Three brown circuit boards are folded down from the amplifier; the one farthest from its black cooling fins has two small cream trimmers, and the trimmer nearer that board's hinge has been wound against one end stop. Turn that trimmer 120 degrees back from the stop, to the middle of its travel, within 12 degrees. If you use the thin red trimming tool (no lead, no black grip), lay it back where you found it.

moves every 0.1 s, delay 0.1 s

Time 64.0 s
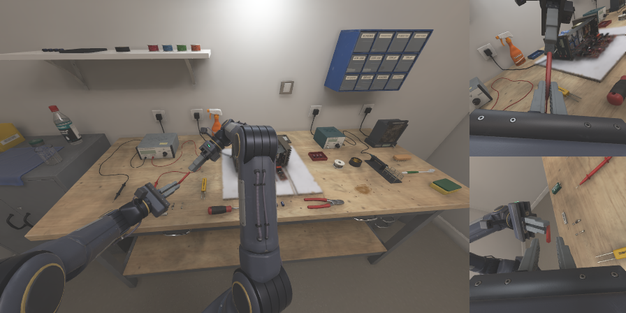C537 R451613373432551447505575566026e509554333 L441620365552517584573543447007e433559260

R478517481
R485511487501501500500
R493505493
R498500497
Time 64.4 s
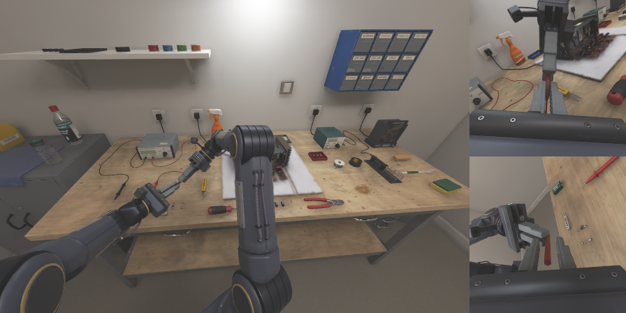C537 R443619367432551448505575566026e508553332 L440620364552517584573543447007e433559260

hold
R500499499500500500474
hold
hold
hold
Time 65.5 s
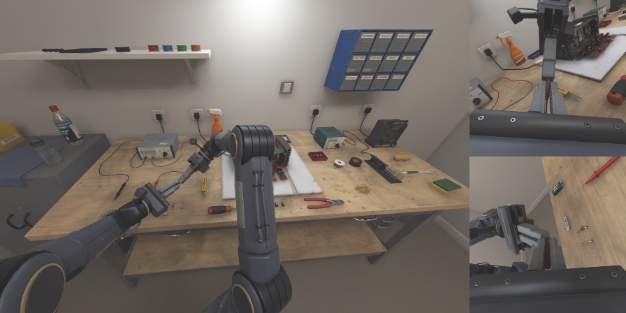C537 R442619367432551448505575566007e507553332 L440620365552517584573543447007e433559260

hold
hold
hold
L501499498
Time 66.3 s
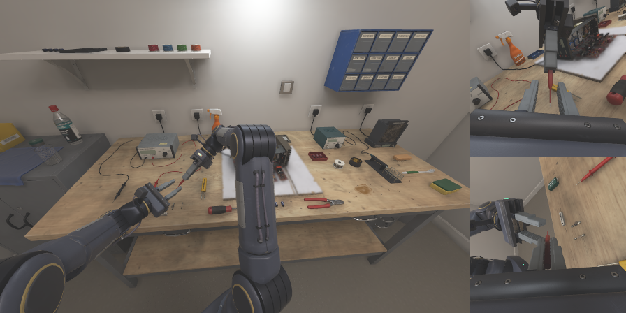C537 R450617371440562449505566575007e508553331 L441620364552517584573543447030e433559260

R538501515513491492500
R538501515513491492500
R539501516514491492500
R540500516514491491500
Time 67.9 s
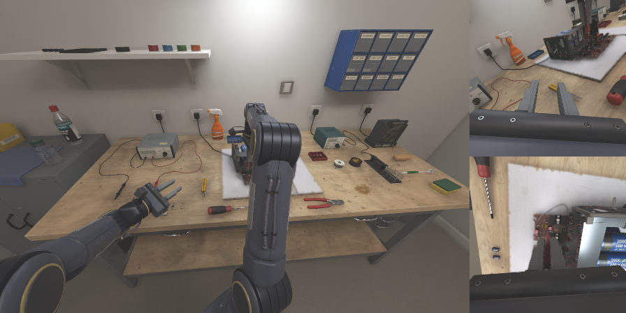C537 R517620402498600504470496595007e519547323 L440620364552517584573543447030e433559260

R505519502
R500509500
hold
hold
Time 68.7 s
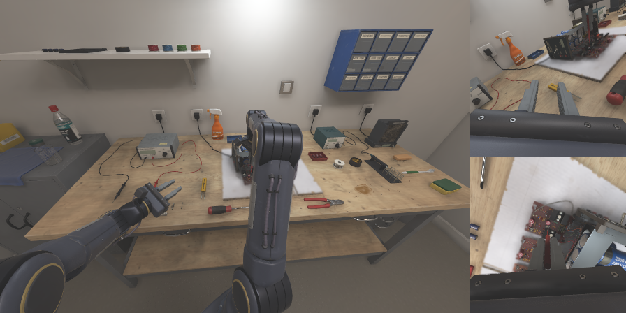C537 R518626403499600505434496575007e520548324 L440620364552517584573543447030e433559260

R500499499501451497500
R500499499500450497500
R500498498500451497500
R500499498501452498500
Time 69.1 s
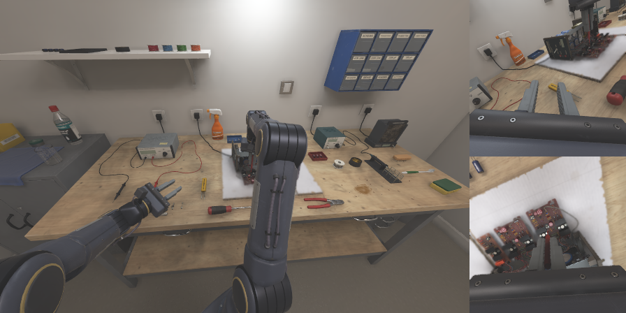C537 R518626403499600505401499511007e522548324 L440620364552517584573543447030e433559260

R500499498501451498500
R500498499501452497500
R500498499501451497500
R500499499500452497500
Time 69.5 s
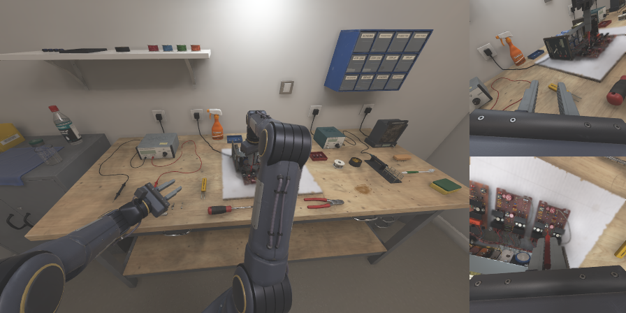C537 R518626403499600505425503434007e524548324 L440620364552517584573543447030e433559260

R500499498500451497500
R501499498501452498500
R500499499501452498500
R500499499501452497500
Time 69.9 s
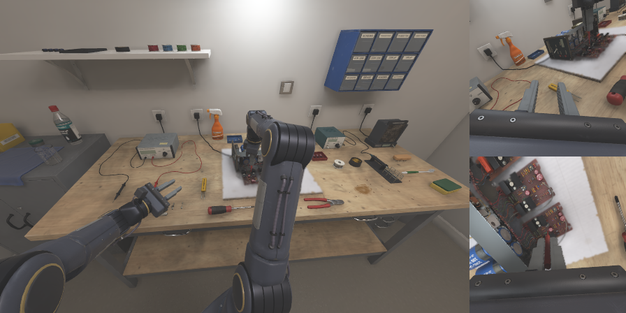C537 R519626403499600505480505402007e525549324 L440620364552517584573543447030e433559260

R500499499501452497500
R500499498501453498500
R500503498500464498500
R499507498500475499500
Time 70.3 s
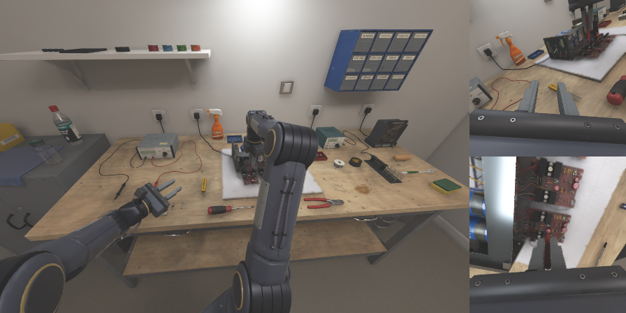C537 R518626403499600505548505413007e527549324 L440620364552517584573543447030e433559260

R499509499500481499500
R499509498501483499500
R499505498501490500500
R500500499500497500500
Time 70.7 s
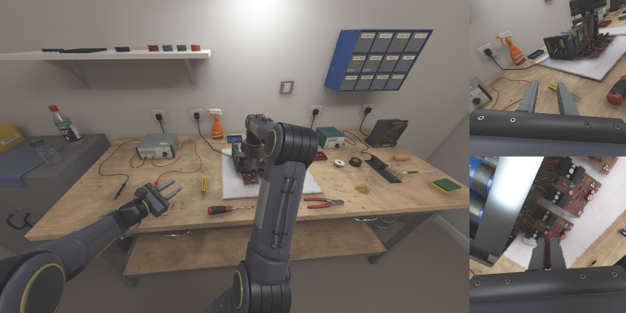C537 R518630403499600505571505430007e527550325 L440620364552517584573543447030e433559260

hold
hold
hold
R501500499
R502502499
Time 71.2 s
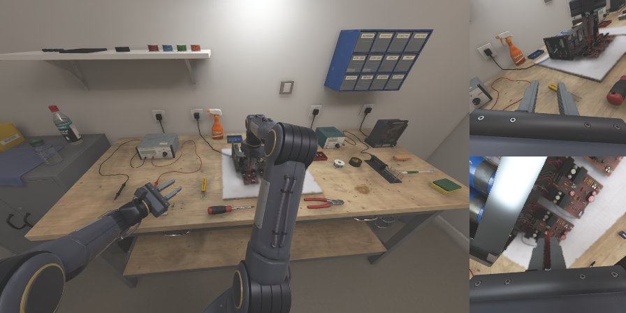C537 R518630403499600505571504430007e527550325 L440620364552517584573543447030e433559260

R502503499
R502502499
R501501499
hold
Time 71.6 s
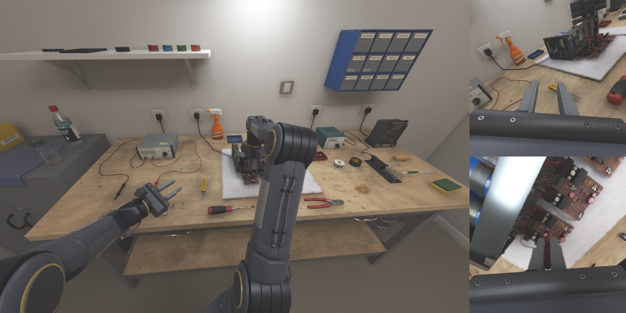C537 R519632404499600505571504430007e527550325 L440620364552517584573543447030e433559260

R500500499
R501501499
R501501499
R500499499
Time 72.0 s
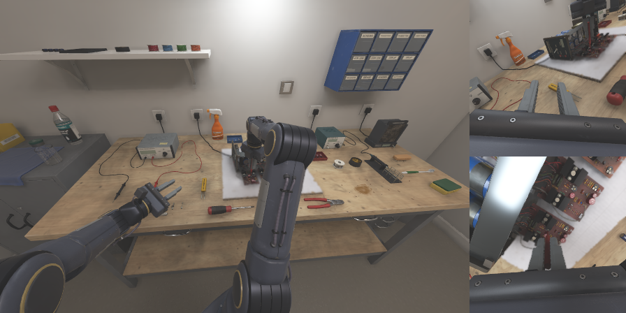C537 R519632404499600505571505430007e528550326 L440620364552517584573543447030e433559260

hold
R500499498
hold
hold
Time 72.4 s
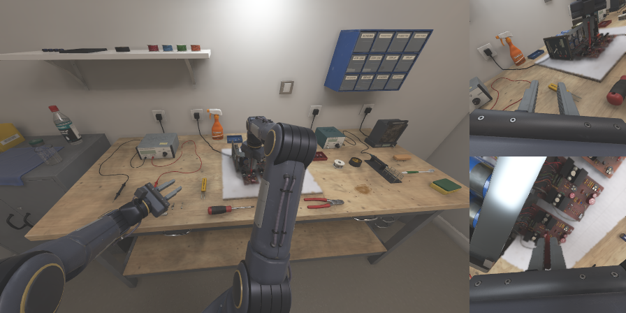C537 R519632404499600505571504430007e527550326 L440620364552517584573543447030e433559260

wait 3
R501500498
R501501498
hold
R502501497
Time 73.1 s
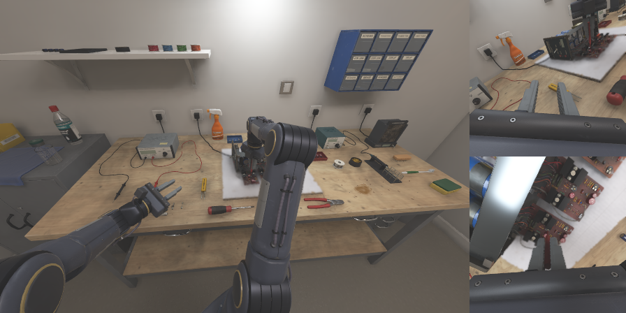C536 R519632404498600505571505430007e528550326 L440620365552517584573543447030e433559260

hold
R502501497
R502501497
hold
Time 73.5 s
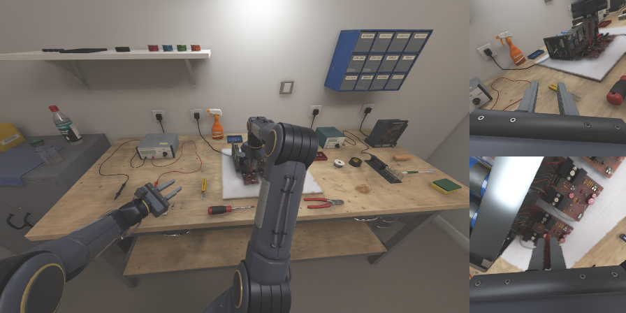C537 R519632403498600506571505430007e528550325 L441620365552517584573543447030e433559260

R502501497
R502501497
hold
hold
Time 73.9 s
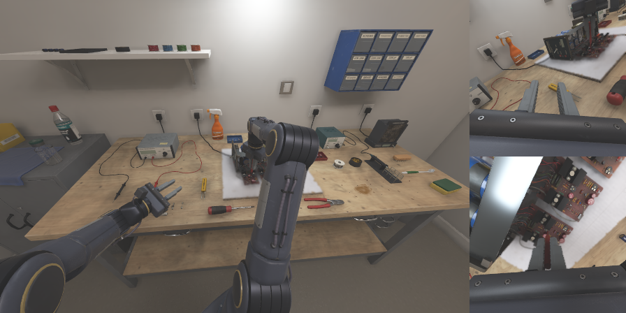C537 R519632403498600506571506430007e528550325 L441620365552517584573543447030e433559260

hold
hold
R501501498
R500501498
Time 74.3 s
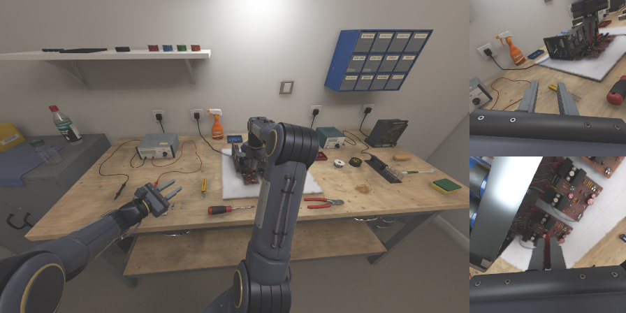C537 R520632403498600506571506430007e528550325 L441620365552517584573543447030e433559260

R499500499
R499501500
R499501500
R498500500
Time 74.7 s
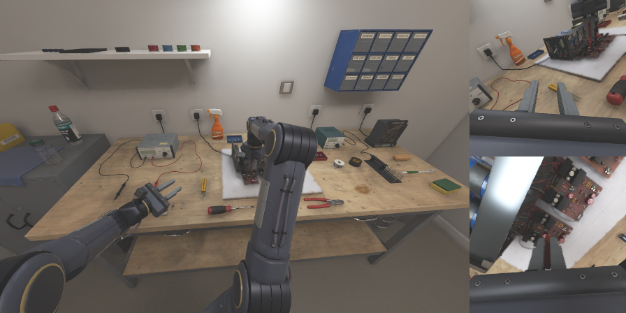C536 R519632403499600505571504430007e528550326 L440620365552517584573543447030e433559260

hold
R498501500501500500500
hold
R498501500
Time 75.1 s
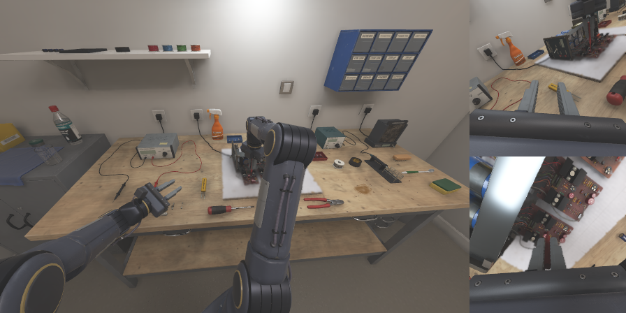C536 R519633404500600505571504430007e527550326 L440620365552517584573543447030e433559260

R499499501
R498499501
hold
hold
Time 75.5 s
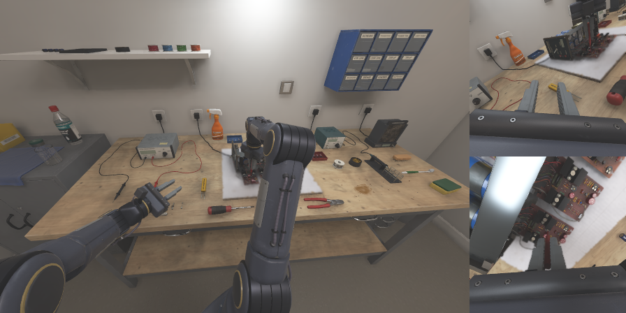C536 R519633404500600504571503430007e527551327 L440620365552517584573543447030e433559260

hold
R499499499
R501500498
R501500498501510502500
R501500498500525502500
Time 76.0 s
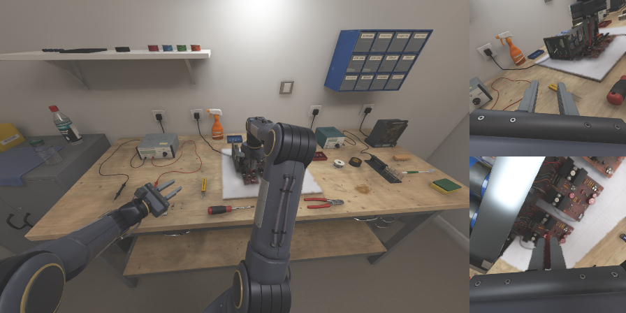C536 R519633404499600505567505426007e527550326 L440620365552517584573543447030e433559260

R500500498500534502500
R500500499500537502500
R500500499500537502500
R500500499499538502500
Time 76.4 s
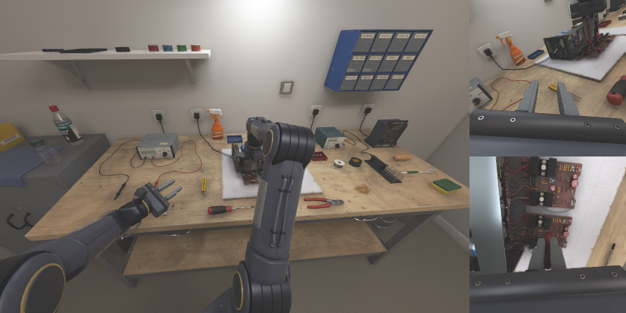C536 R519633403499600506527506404007e526550325 L440620365552517584573543447030e433559260

R500500498500538502500
R500500499500538502500
R500500498500537502500
R500500499499536502500
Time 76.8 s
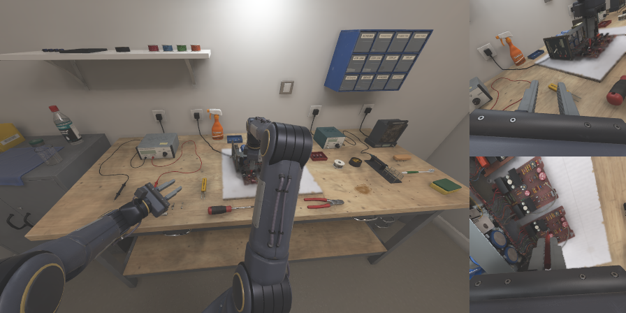C537 R519633403499600506465505407007e525550325 L440620365552517584573543447030e433559260

R500500499499537502500
R500499498500537502500
R500499498500537502500
R500499499499537502500
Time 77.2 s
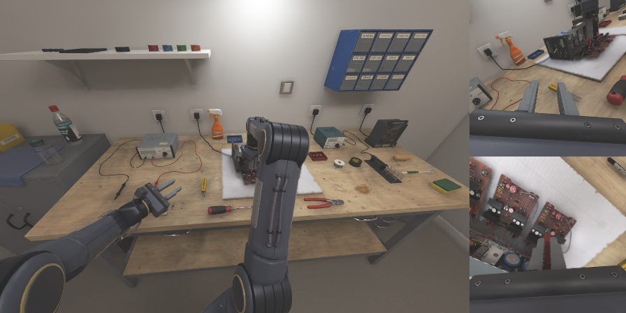C537 R519633403499600506425503434007e523549325 L440620365552517584573543447030e433559260

R500499499499536502500
R500499498500536502500
R501499498500527502500
R501499498500512501500
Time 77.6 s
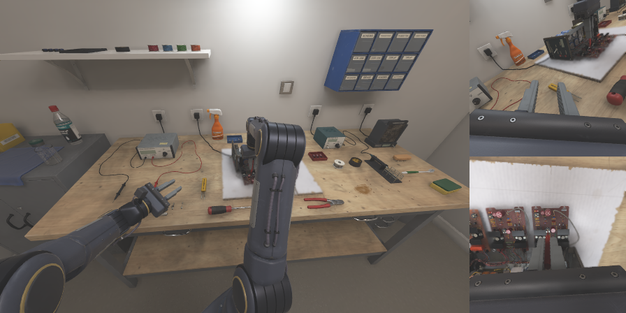C537 R519633403499600506401500486007e522549325 L440620364552517584573543447030e433559260

hold
hold
R500495498
R500490498
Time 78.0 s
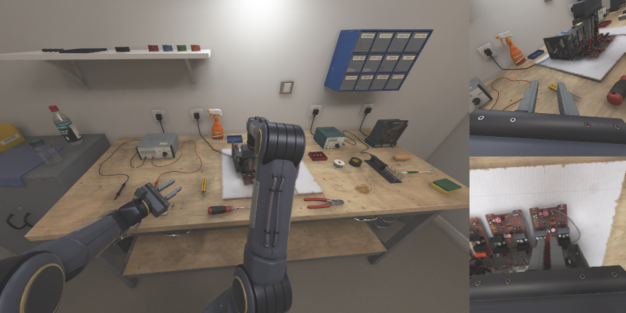C537 R519632403499600505401500488007e522549325 L440620364552517584573543447030e433559260

R500484498
R500482498500503500500
R500487498500520501500
R500495498500538502500
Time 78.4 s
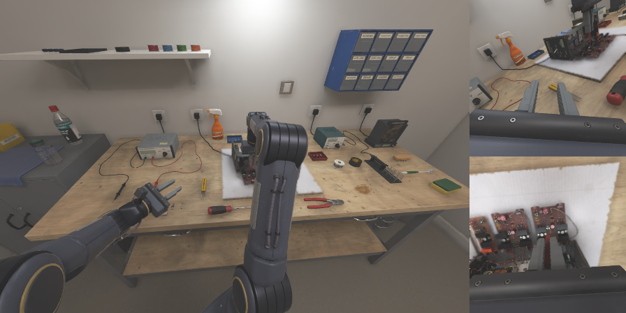C537 R519626403499600505400499501007e522548323 L440620364552517584573543447030e433559260

R500499499500545503500
R501499499500547503500
R500499499500546503500
R500499499499547503500
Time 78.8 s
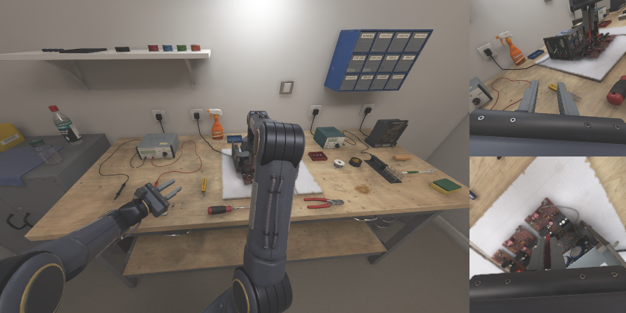C537 R519626403499600506419496559007e520548323 L440620364552517584573543447030e433559260

R499499499499547502500
R500499498500543502500
R500499498500527501500
R501499499500510501500
